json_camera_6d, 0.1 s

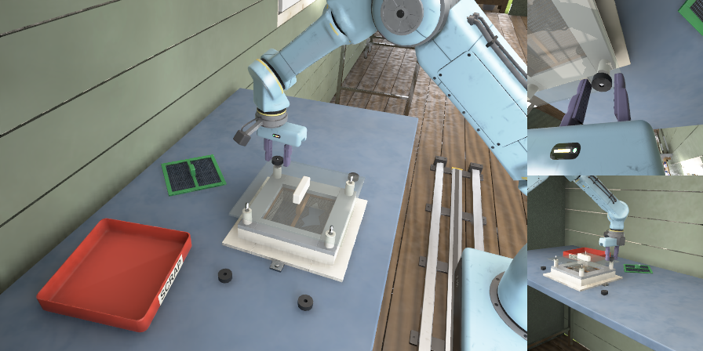R 17 -45 901, 0 82 57, -87 -28 41, 36. Base. Camera 585, 0 -81 -58
{"arm": {"position": [0.017, -0.045, 0.901], "rotation": [-0.495, 0.498, -0.712, -0.869, -0.284, 0.405], "gripper": 0.036}, "base": [0.000, 0.000, 0.000]}

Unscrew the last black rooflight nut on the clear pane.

{"arm": {"position": [0.022, -0.049, 0.906], "rotation": [-0.858, 0.293, -0.421, -0.513, -0.489, 0.706], "gripper": 0.036}, "base": [0.000, 0.000, 0.000]}
